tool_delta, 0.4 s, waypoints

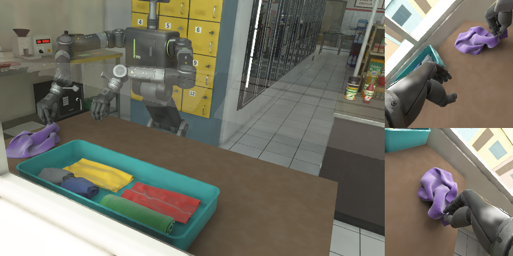R -641 599 1394, -2 100 -4, -44 -5 -90, 0, tips 14 37 125, 22 50 126, 4 49 125, -12 47 122, -28 49 109. L -380 532 1353, -2 100 -2, 58 3 81, 40, tips 15 -19 124, 21 -74 125, 4 -75 125, -13 -75 121, -27 -77 109. Base. Camera 1463, 3 38 92, 100 -9 0

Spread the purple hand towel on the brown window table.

R521443488500501495500t506538481i497478489m501489494r500500500l500500500 L493520501500500502500t500500500i500500500m500500500r500500500l500500500
